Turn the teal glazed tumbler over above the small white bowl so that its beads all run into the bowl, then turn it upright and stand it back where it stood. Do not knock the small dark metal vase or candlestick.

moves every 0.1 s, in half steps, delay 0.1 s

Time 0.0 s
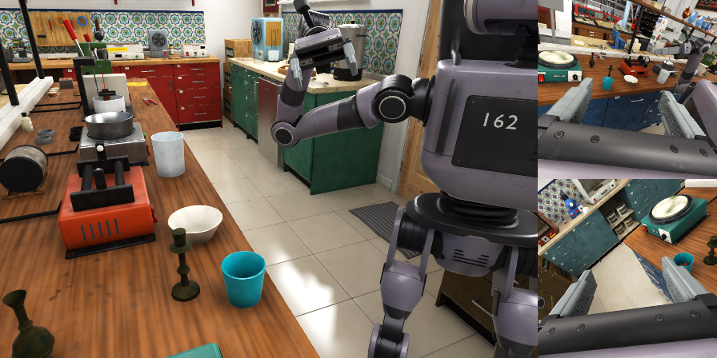C525 R527526421501536407405529510094e516574494 L626521370402510516515491599094e702584351

hold
R484508488501502498500
R459522467505506496500
R439536450508510495500
R433548444508512495500
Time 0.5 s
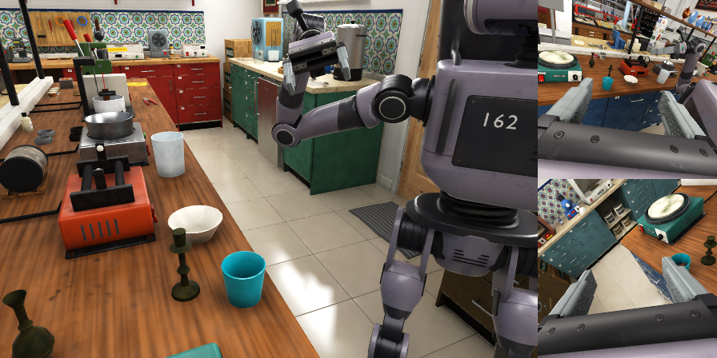C525 R520530415498539408406531515094e517574495 L626521370402510516515491598094e702584351

R434556442508512498500
R439564443512512500500
R443570443514512504500
R448576446516510505500
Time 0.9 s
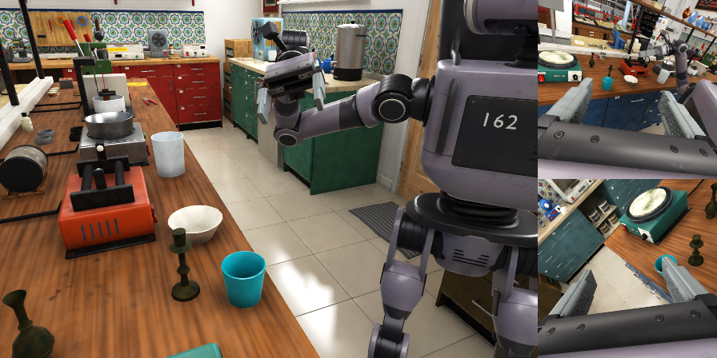C525 R507543403491547412408529525094e517573497 L626521370402510516515491599094e702584351

R456582448516508505500e495476509
R462586450517506507500
R467590453519504511500
R474592454521504512500
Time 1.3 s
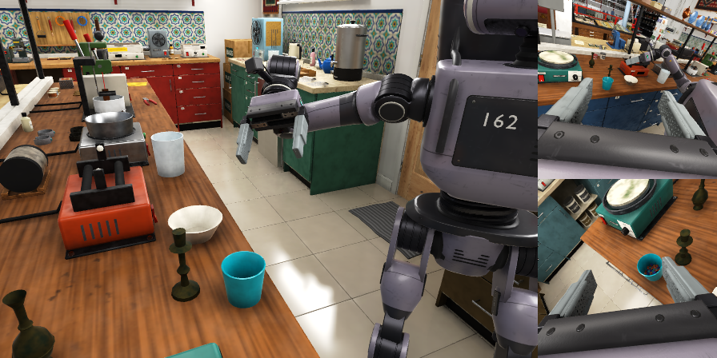C525 R498561392485557419408521532094e515568497 L626521370402510516515491599094e702584351

R479594457521502512500
R486594461520500514500
R492588467519498516500
R497578473517496515500
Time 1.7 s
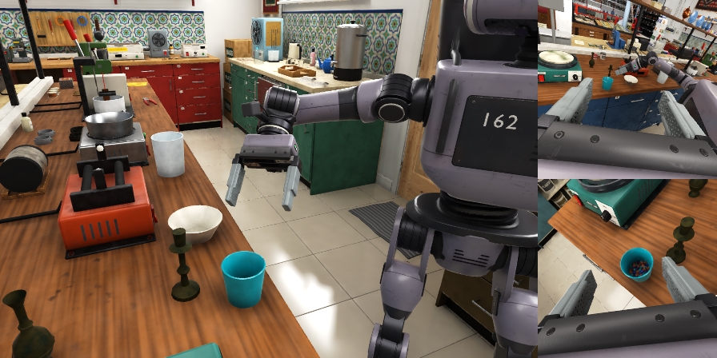C525 R495580384478566428406506535094e511559494 L626521370402510516515491599094e702584351

R500554481513496510500
R500524493
R499506497502500501500
hold
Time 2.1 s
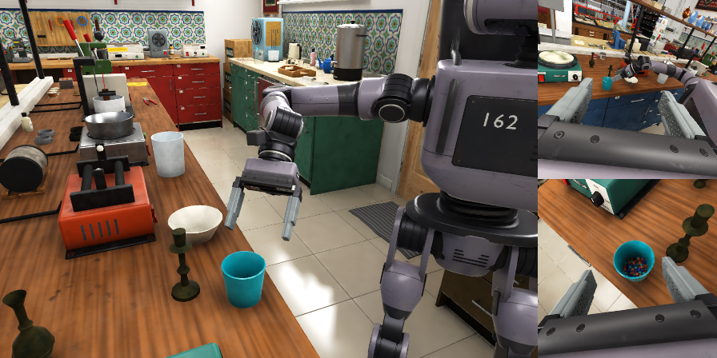C525 R495587381476569432406500533094e508554491 L626521370402510516515491599094e702584351

R500500500
hold
R493516496
R479544488
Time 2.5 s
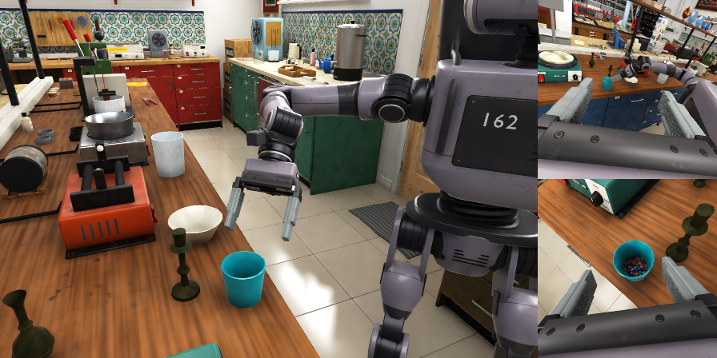C525 R494588381476569432406500533094e508554490 L626521370402510516515491599094e702584351

R475566476
R478572466
R485564463e477424433
R489552468
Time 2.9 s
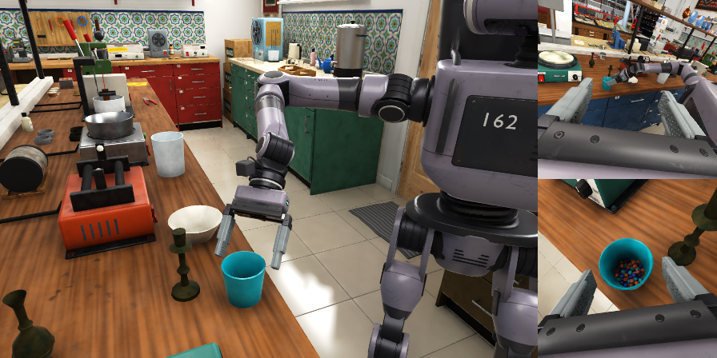C525 R489602375475569432406499534094e504541480 L626521370402510516515491599094e702584351

R494540475501500498500
R496526484501500498460
R499516490500500500460
R499508495500500500460
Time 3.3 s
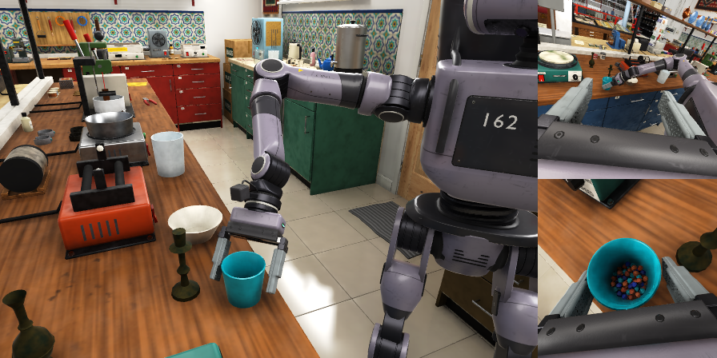C525 R488608371476570432406500534094e503537472 L626521370402510516515491599094e702584351

R499504497
R500502500500500500460
R500502500500500500490
R500502500500500500490
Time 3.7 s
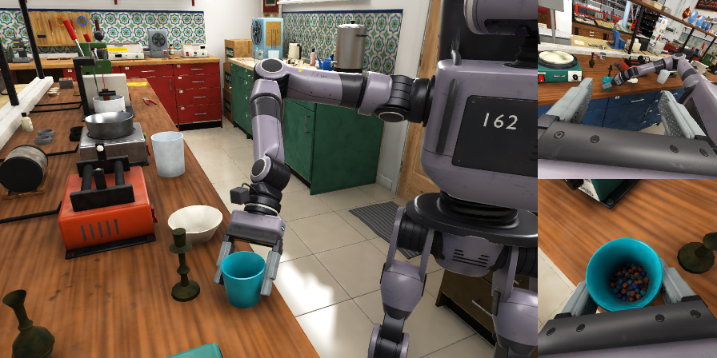C525 R488609370476569432406500534076e503536471 L626521370402510516515491599094e702584351

R500502500500500500490
hold
hold
hold
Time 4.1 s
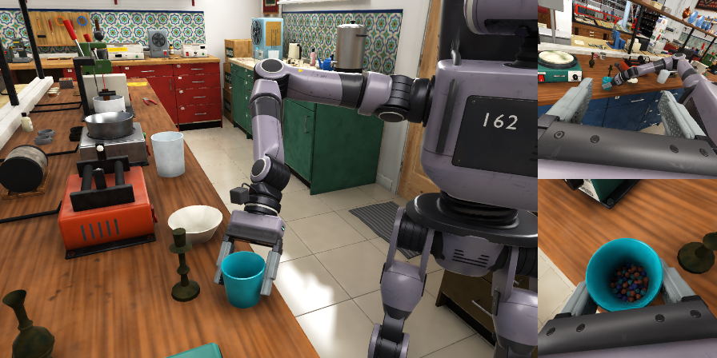C525 R488609370476569432406500534076e503536471 L626521370402510516515491598094e702584351

hold
hold
R503482506494510490500
R507462516490522478500
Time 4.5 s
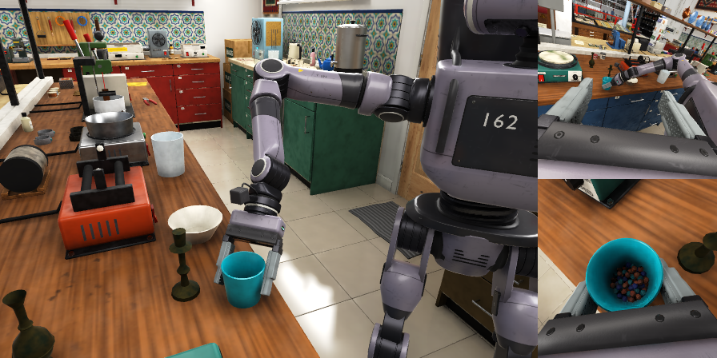C525 R488608371476569432407503536076e503537473 L626521369402510516515491598094e702584351

R505446526486526473500
R502448536485526475500
R495454544483526474500
R489458549483526474500
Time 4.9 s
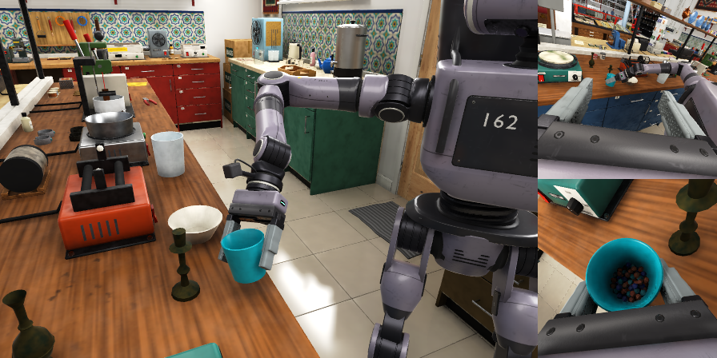C525 R489598378476566429418525551076e507550488 L626521370402510516515491598094e702584351

R483464555482524475500
R480470553483522478500e546570553
R484484535489514484500
R492494514
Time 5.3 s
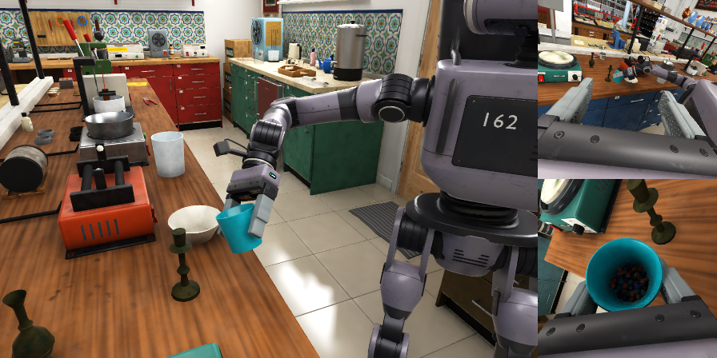C525 R486592389476562426432544559076e515565499 L626521370402510516515491598094e702584351

hold
hold
hold
hold
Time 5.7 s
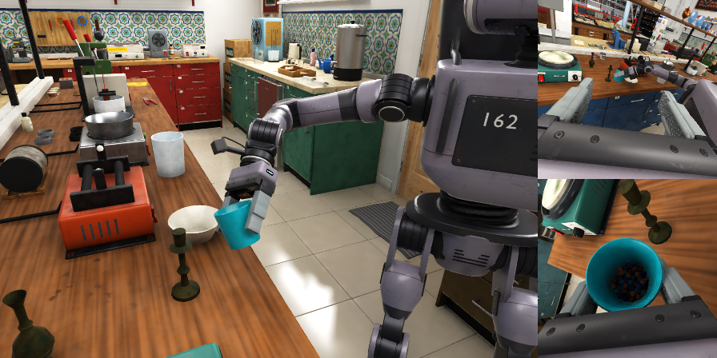C525 R485592389476562426432544559076e516565499 L626521370402510516515491598094e702584351

hold
R486492520492510490500
R470486538484518479500
R461486547479522473500
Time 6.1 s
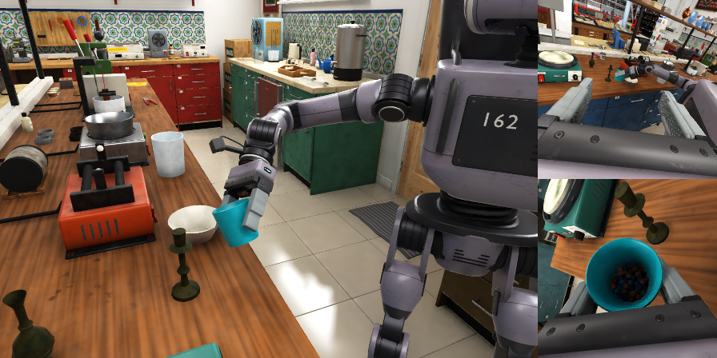C525 R482591393475560424439552560076e519569502 L626521370402510516515491598094e702584351

R461490542479522473500
R462492533479522473500
R463494527479520473500
R465496519479518473500
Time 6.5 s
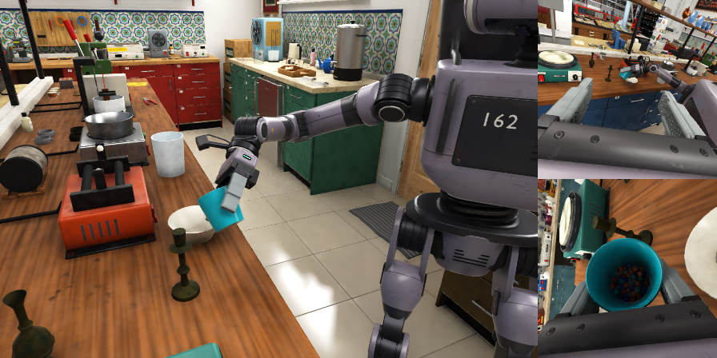C525 R475589400474552419461571558076e525576505 L626521370402510516515491598094e702584351

R470496512477518472500
R477496507477518472500
R485496502477516472500e510518499
R487498502477514472500e511518497
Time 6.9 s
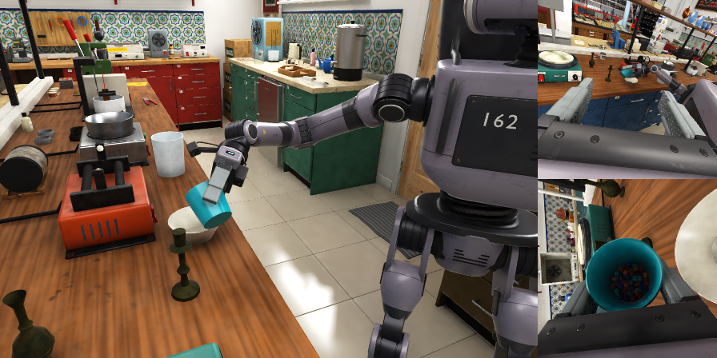C525 R469588402474544414484586549076e527581505 L626521370402510516515491599094e702584351

R490498501474514473500e514522496
R492498502474512473500e517526494
R494498503475510471500
R491494504475510471500
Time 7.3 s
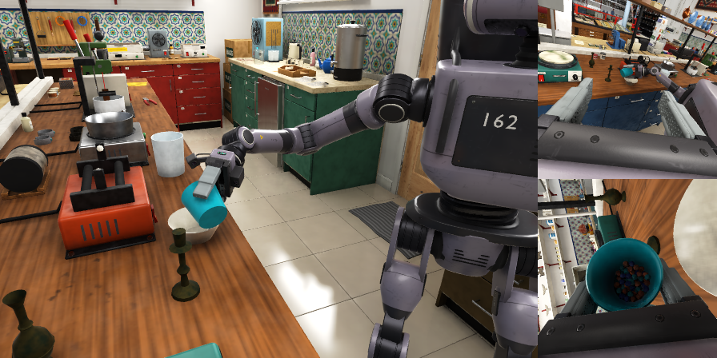C525 R468588402474533409506594532076e531586503 L626521370402510516515491598094e702584351

R490496506473510470500
R491494507473508470500
R492496509473506470500
R492496509472506472500
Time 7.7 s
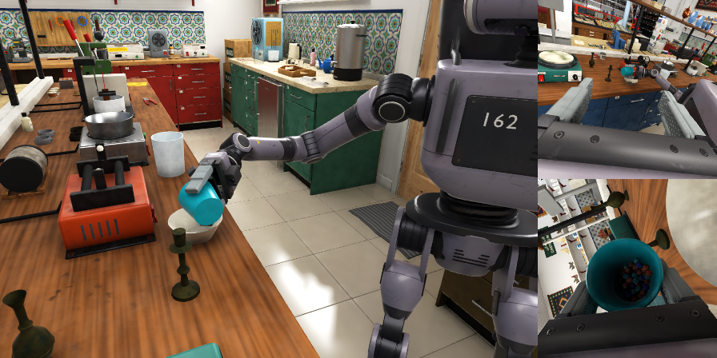C525 R466587404474521406528595513076e534592501 L626521370402510516515491598094e702584351

R491498511472504472500
R491494511475502471500
R490490513473502470500
R489482514472502472500
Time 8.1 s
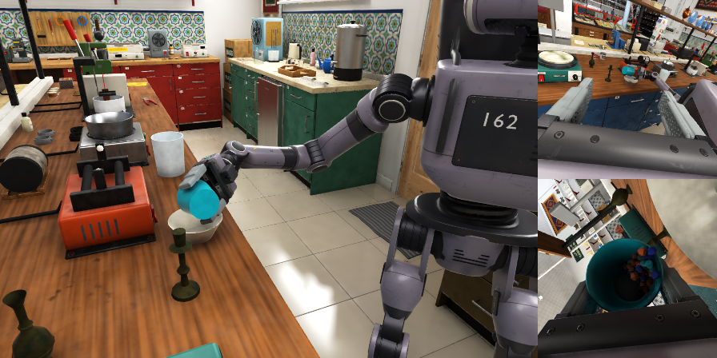C525 R464586406474507404548588494076e537597498 L626521370402510516515491598094e702584351

R490476517472500472500
R488468521472498472500
R489466522472496472500
R489464522472496472500
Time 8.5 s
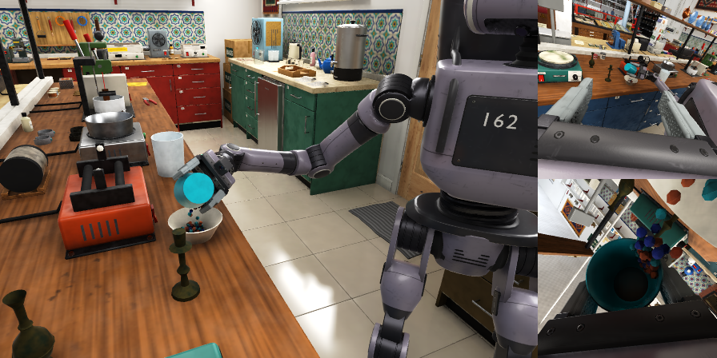C525 R462580410475493403565573478076e538599495 L626521370402510516515491598094e702584351

R491460523472494472500
R492456521472492472500
R493458517475492476500
R494472510483496485500
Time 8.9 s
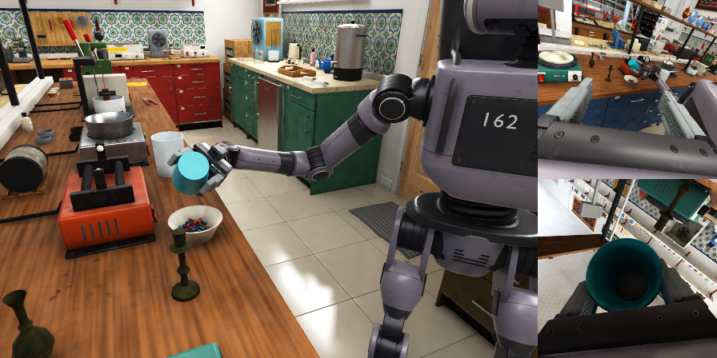C525 R460572415477479405579553469076e538600493 L626521370402510516515491598094e702584351

hold
hold
R501500498500500500500
hold
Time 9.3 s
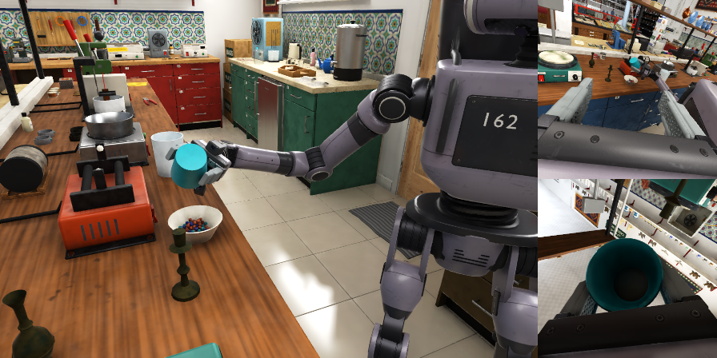C525 R459570415477476406580550468076e538600493 L626521370402510516515491598094e702584351

hold
R504518493512504512500
R506536485523506520500e505502503
R508544482527506525500
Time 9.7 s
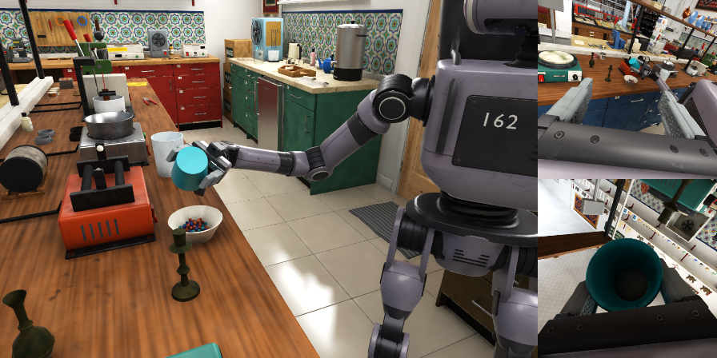C525 R460574414476482405575559470076e538600493 L626521370402510516515491598094e702584351

R509540480528506528500
R511538478528506528500
R512534477528504528500
R511534478528502528500
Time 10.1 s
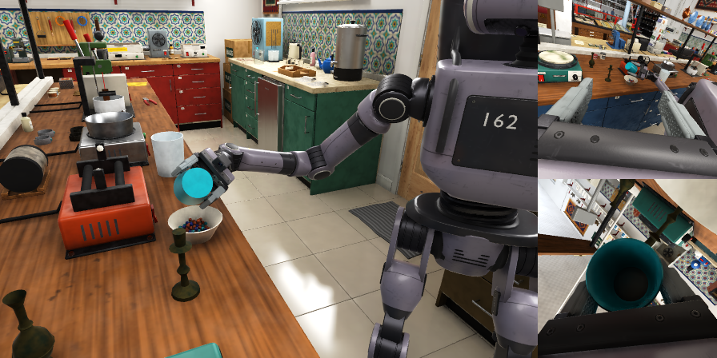C525 R462582409475496403561577481076e538599495 L626521370402510516515491598094e702584351

R511528481528502528500
R512520484528500528500
R510512487527498530500
R509508489525498529500
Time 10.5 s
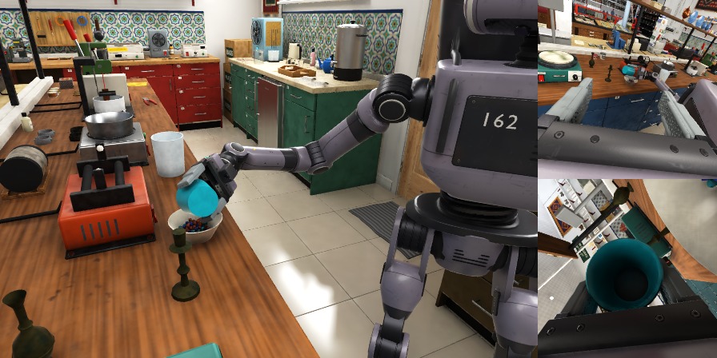C525 R464587406474511404543590498076e537596498 L626521370402510516515491598094e702584351

R509504489526498527500
R511502490528496528500
R510502492527494530500
R509502493525492529500
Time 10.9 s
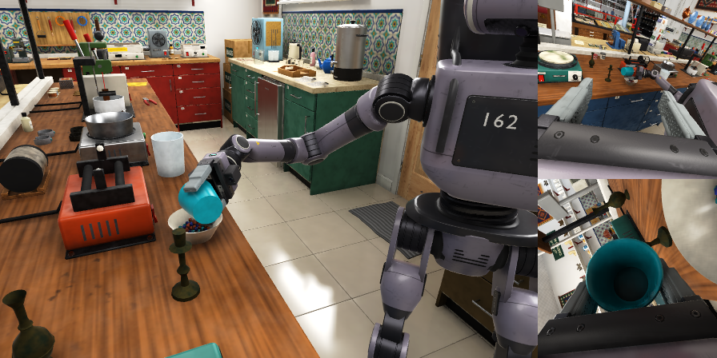C525 R466588404473524407523596518076e533590502 L626521370402510516515491598094e702584351

R509504493525492529500
R509502496525490529500
R509504496525490529500
R508502498524488526500
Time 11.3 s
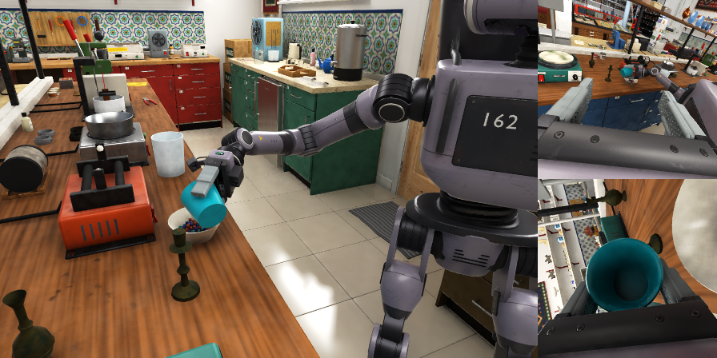C525 R468588403474535410501593536076e530584504 L626521370402510516515491598094e702584351

R508502498524488526500
R510502499523486528500
R513500498523486528500
R518502497523486528500
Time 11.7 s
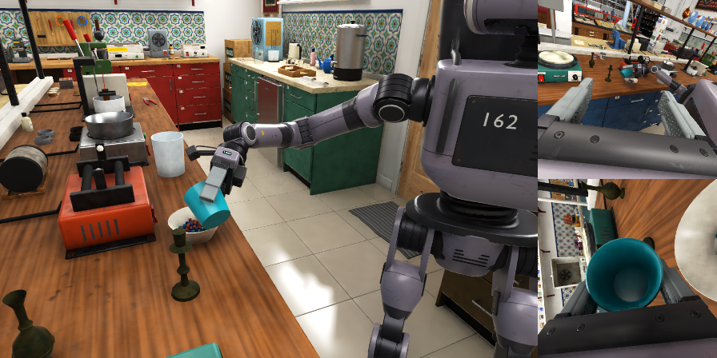C525 R470589402474545415479584551076e527579505 L626521370402510516515491598094e702584351

R523500493523484528500
R529502487523482528500
R535502481521482527500
R540506472521480527500
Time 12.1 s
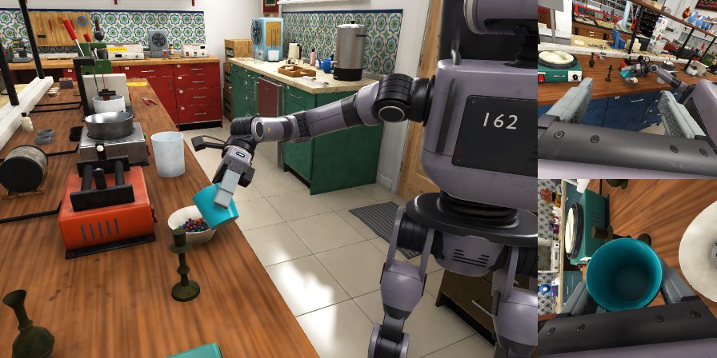C525 R476589399474554420457568559076e524575505 L626521370402510516515491598094e702584351

R538506467521480527500
R539508458520480526500
R537514452520478526500
R533518448520476526500
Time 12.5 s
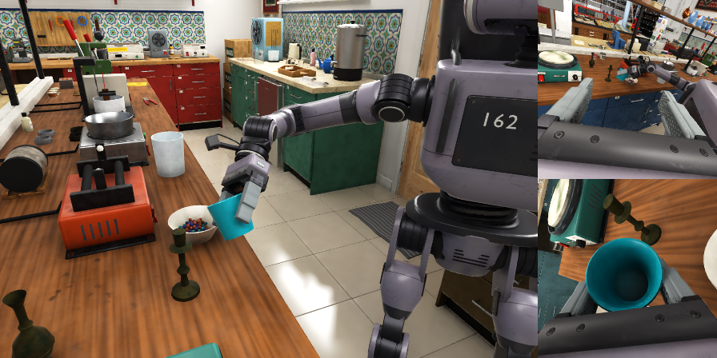C525 R484591391475561425437549560076e517567501 L626521370402510516515491599094e702584351

R527522446518476525500
R523528446516478524500
R518532446517476526500
R511538451517474526500
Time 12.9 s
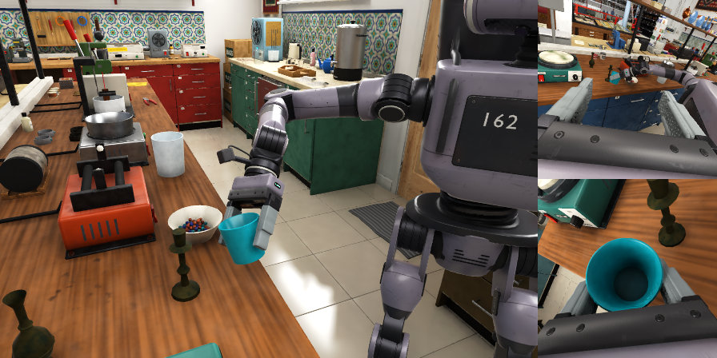C525 R489597379476566429420527553076e508552490 L626521370402510516515491599094e702584351

R504544458515476525500e470408422
R499546467515478523500
R497544473511478521500
R496534484509480517500
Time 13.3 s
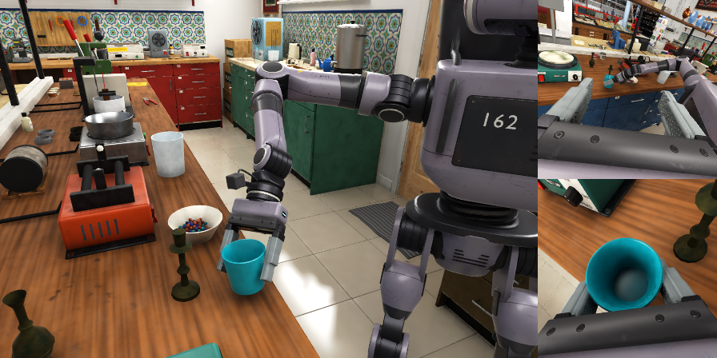C525 R489605371476569432409507540076e503537474 L626521369402510516515491599094e702584351

R498526492506486513500
R499514497502492508500
R500504500501498503500
hold
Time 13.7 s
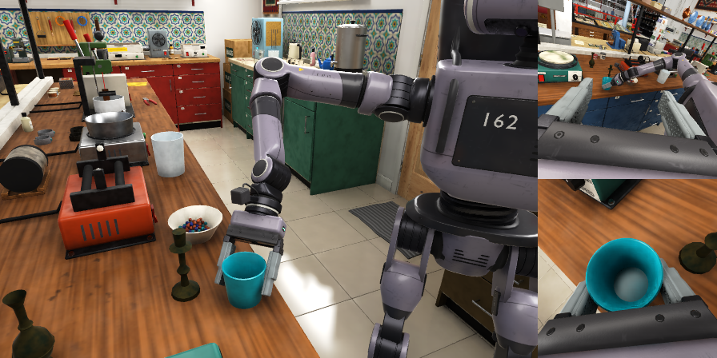C525 R488609370476569432406500533076e503536471 L626521370402510516515491599094e702584351

hold
R499504502500500500519
hold
hold
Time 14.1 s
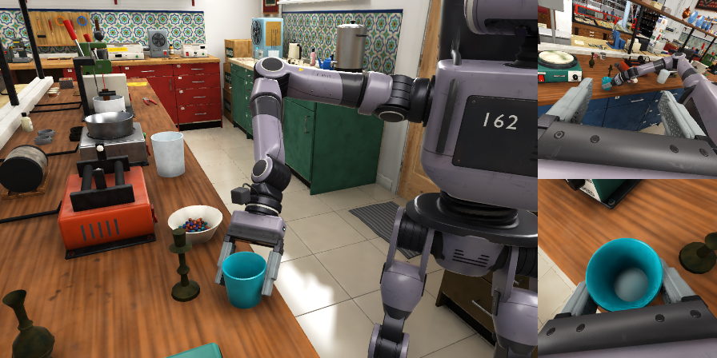C525 R488609370476569432406500533087e503536471 L626521370402510516515491598094e702584351

hold
R501494503
R505472515
R508450530500502500500
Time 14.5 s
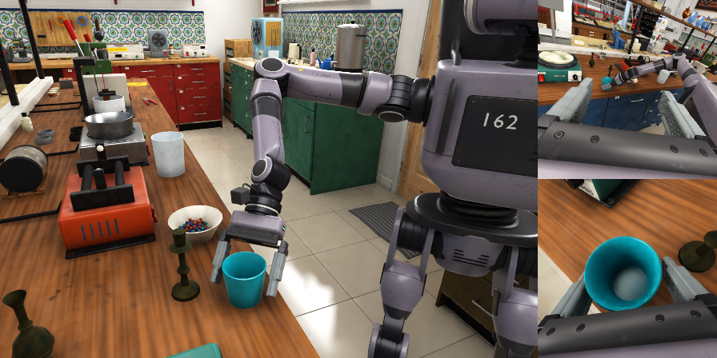C525 R488607372476569432406500534094e503536473 L626521369402510516515491598094e702584351

R514432539499502502500
R518426543
R521420547500498500500e535624570
R520416553
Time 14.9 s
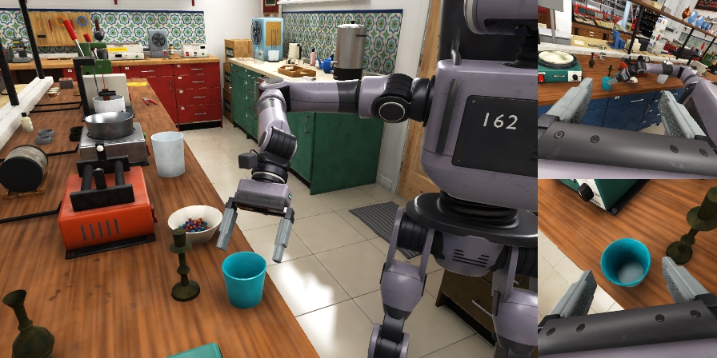C525 R492592381476569432406501534094e508556490 L626521370402510516515491598094e702584351

R519414558
R517418554
R509448536502500501500
hold
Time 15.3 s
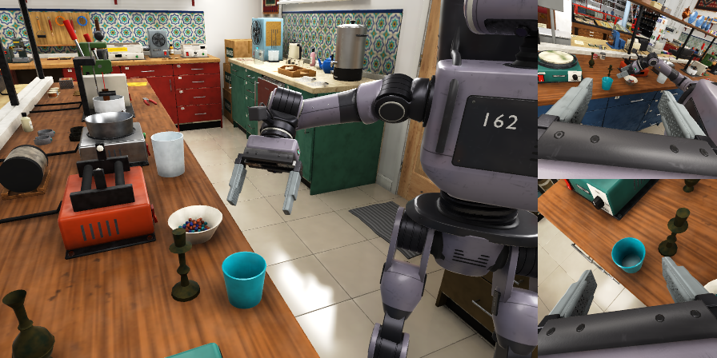C525 R496577391476569432406501533094e513566495 L626521370402510516515491598094e702584351

hold
hold
hold
hold
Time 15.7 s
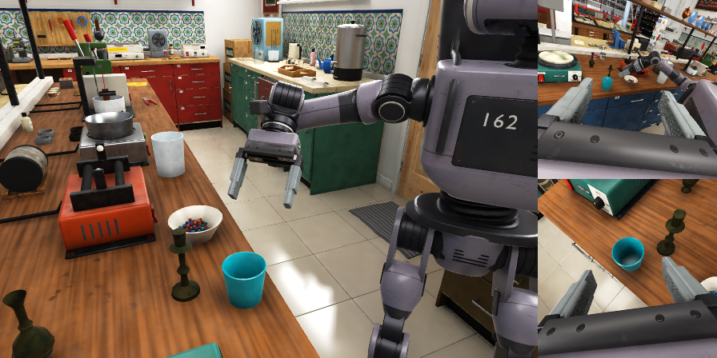C525 R496577391476569432406500533094e513566495 L626521370402510516515491598094e702584351

hold
hold
hold
hold
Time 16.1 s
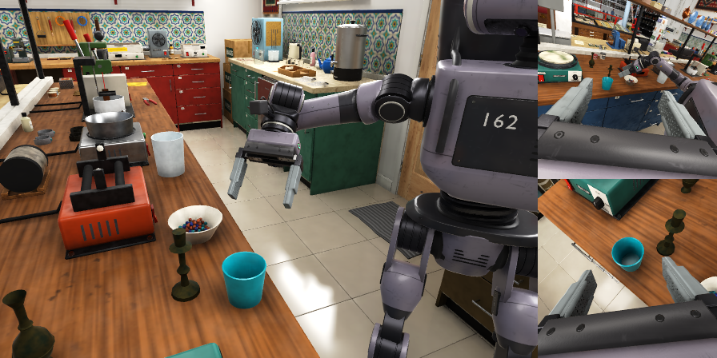C525 R496577391476569432406500533094e513566495 L626521370402510516515491598094e702584351

hold
hold
hold
hold
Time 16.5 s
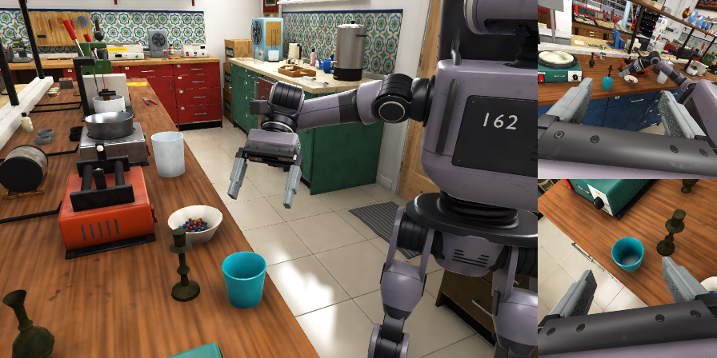C525 R496577391476569432406500533094e513566495 L626521370402510516515491598094e702584351

hold
hold
hold
hold
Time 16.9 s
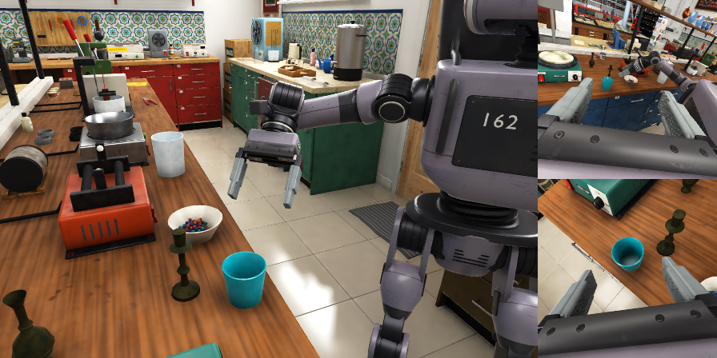C525 R496577391476569432406500533094e513566495 L626521370402510516515491598094e702584351

done
